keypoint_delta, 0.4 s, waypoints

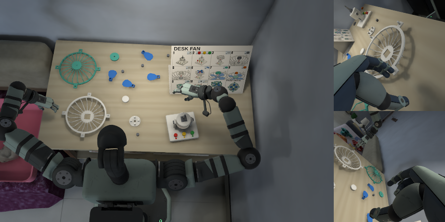R 128 1270 575, -36 92 14, -86 -39 34, 35, tips 12 7 105, 13 72 105, 5 37 63, -9 33 56. L -527 1487 581, -7 100 1, -100 -7 5, 51, tips 13 -8 105, 20 -71 106, 5 -71 106, -8 -34 56. Base. Camera 1580, 5 93 37, 100 -5 0

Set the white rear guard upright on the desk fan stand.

R500500500500500500500500500t500501500i500501501m500500500r500500500 L562521504500501498500501498t500500500i500500500m500500500r500500500
